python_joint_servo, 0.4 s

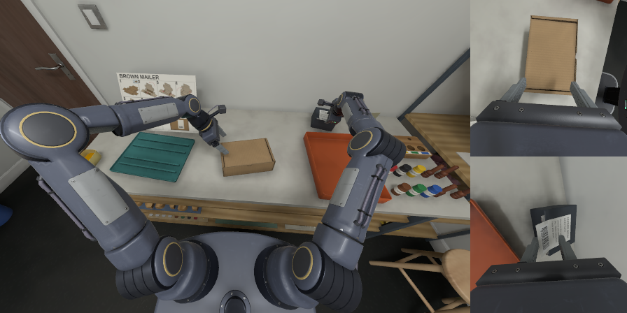R joints 19 57 3 36 -24 45 -87, 755 -473 103, 57 -18 -81, 77 -24 59, 41. L joints 14 31 33 94 -12 51 -60, 502 69 150, 11 -49 -87, -98 -18 -2, 90. Torso joints 421. Base. Camera 48 2 648, 61 3 -79, 4 -100 0
right.servo_j([0.336, 1.000, 0.058, 0.622, -0.414, 0.785, -1.524])
right.gripper.move(0.041)
left.servo_j([0.239, 0.543, 0.580, 1.644, -0.206, 0.887, -1.048])
left.gripper.move(0.090)
torso.move(0.421)
base.move(0.000, 0.000, 0.000)

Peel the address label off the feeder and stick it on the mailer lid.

right.servo_j([0.336, 1.001, 0.058, 0.620, -0.413, 0.788, -1.525])
right.gripper.move(0.002)
